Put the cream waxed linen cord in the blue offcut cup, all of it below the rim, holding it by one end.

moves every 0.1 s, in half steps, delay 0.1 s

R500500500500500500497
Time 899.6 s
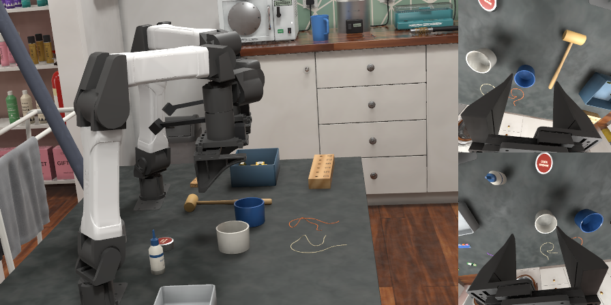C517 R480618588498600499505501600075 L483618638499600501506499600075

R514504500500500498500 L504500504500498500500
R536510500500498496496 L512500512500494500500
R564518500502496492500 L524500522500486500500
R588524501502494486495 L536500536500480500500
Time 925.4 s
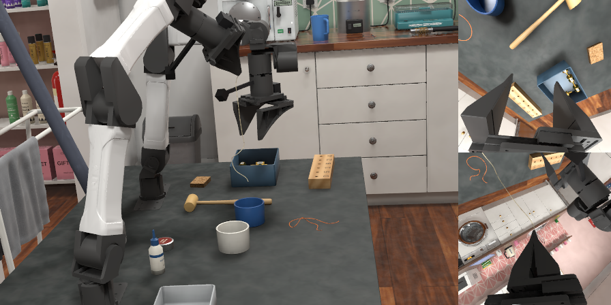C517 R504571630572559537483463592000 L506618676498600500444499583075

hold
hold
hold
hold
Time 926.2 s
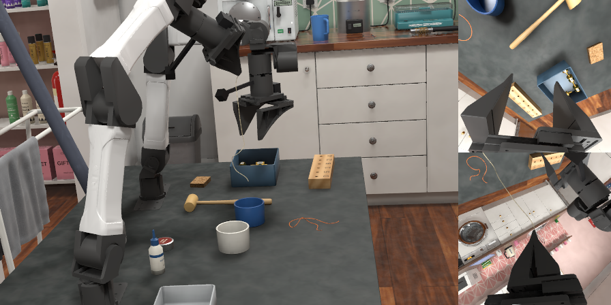C517 R504571630572559537483463592000 L506618676498600500444499583075

hold
hold
hold
hold
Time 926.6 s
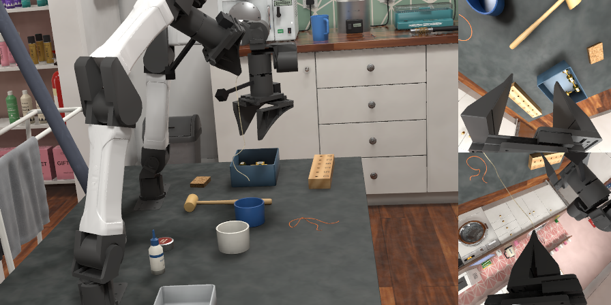C517 R504571630572559537483463592000 L506618676498600500444499583075

hold
hold
hold
hold
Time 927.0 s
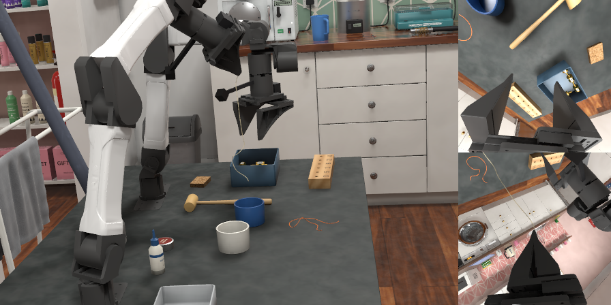C517 R504571630572559537483463592000 L506618676498600500444499583075

hold
R502508500
R506512498498502502500
R508518496496500504500
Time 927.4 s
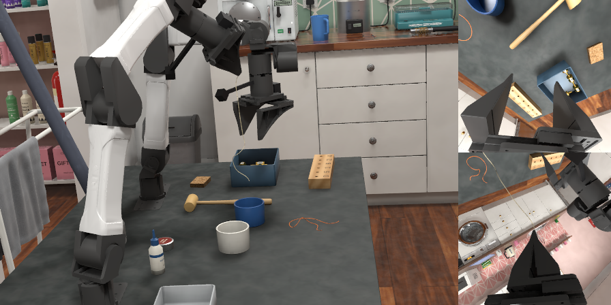C517 R505571630572559537483463592000 L506618676498600500444499583075

R508524494494500504500
R510536492492500506500
R510544492490500508500
R510546490490500510500
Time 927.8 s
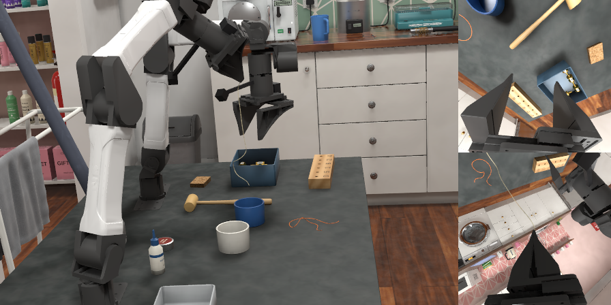C517 R506577630569564534485467593000 L506618676498600500444499583075

R508550492490500510500
R510562494488500512500
R508570494486500512500
R508572496484500514500
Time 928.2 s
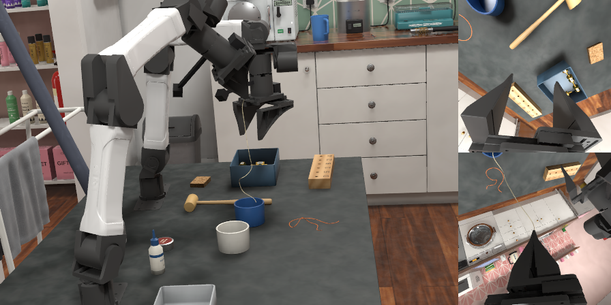C517 R507586628566570529487473595000 L506618676498600500444499583075

R504576502484500514500
R502576504484500514500
R500578502484500516500
R498578506484500516500
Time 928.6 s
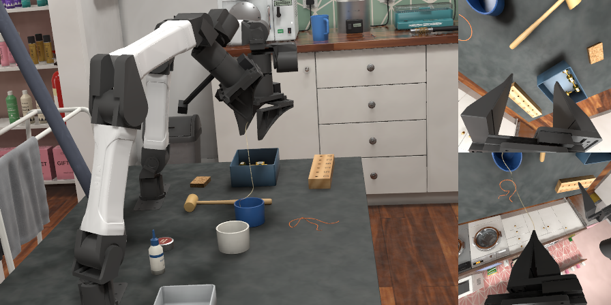C517 R508598628560577522489481598000 L506618676498600500444499583075

R490578508484500516500
R488580506482500516500
R486580510482500516500
R486578510484500516500
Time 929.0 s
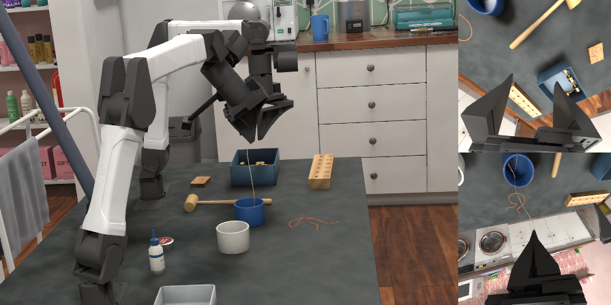C517 R507612629553584513490491599000 L506618676498600500444499583075

R490572508484500514500
R494562504486500512500
R494556502488500512500
R496544502492500510500
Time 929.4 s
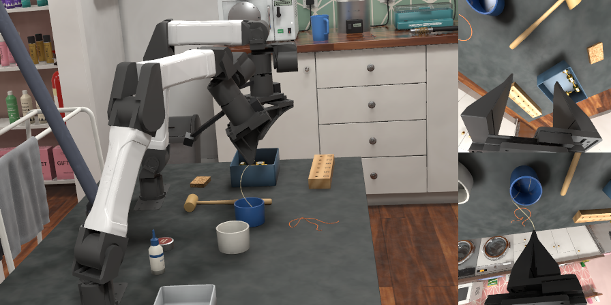C517 R506623630547588506490499600000 L506618676498600500444499583075

R496534504494500508500
R498526504
R500520502496500504500
hold
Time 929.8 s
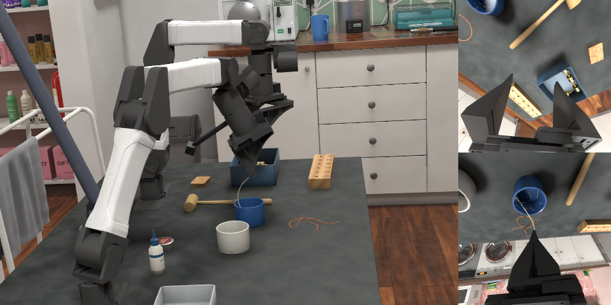C517 R506629630543590502490502599000 L506618676498600500444499583075

hold
hold
hold
hold
